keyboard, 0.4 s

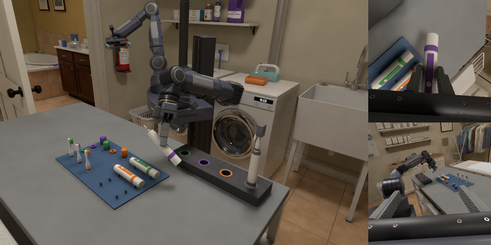R -363 168 1457, 41 7 -91, -91 8 -41, 110. L -56 370 686, -10 81 -58, 17 -56 -81, 26. Base. Camera 502, 1 40 92, 100 -3 0

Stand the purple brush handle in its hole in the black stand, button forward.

L> d75 r8 w28 i3 q11 j26 x26
